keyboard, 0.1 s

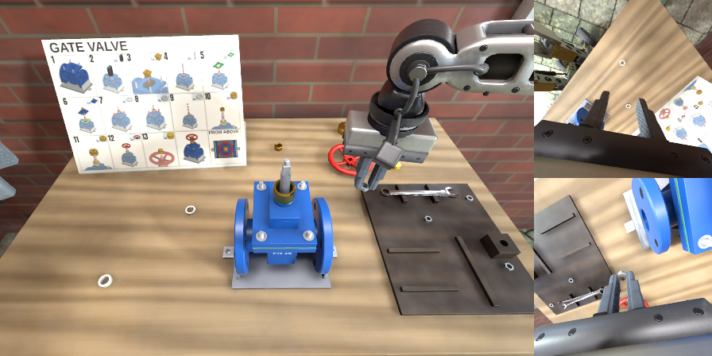R 169 332 286, 1 100 0, -98 1 17, 12. L -284 198 183, 0 100 0, -50 0 87, 43. Base. Head 0 49. Camera 473, 0 75 66, 100 0 0

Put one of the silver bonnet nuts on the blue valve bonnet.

R> a21 r13 s2 q8 x5
